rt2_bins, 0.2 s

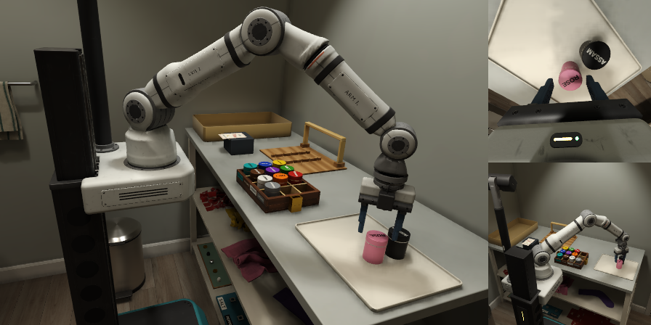R 524 -457 84, 0 0 -100, 72 -70 0, 64. Base. Camera -27 -955 497, 35 87 -36, 93 -36 4

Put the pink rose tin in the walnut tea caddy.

0 128 128 118 127 128 128 157 128 128 128
